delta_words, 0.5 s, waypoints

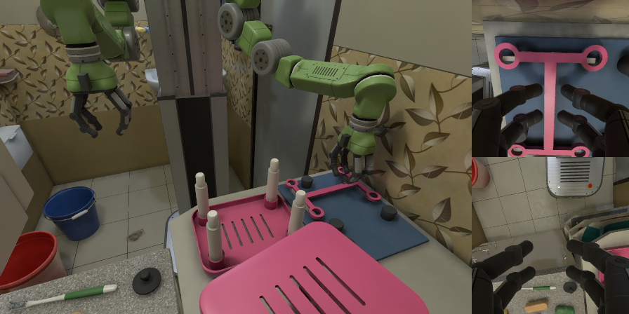R -302 255 521, 0 100 0, 98 0 18, 39, tips 18 -28 147, 18 27 146, -18 27 146, -18 -27 146. L 307 420 547, -1 100 1, 33 1 -94, 20, tips 18 19 144, 18 -17 144, -18 -17 144, -18 17 144. Base. Camera 487, 0 55 84, 100 1 0

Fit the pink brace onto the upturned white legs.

R right 0 open 1t500500500i500501500m500501500r500499500 L down 37 tipaway 0 open 14t500506502i500492502m500492502r500508502
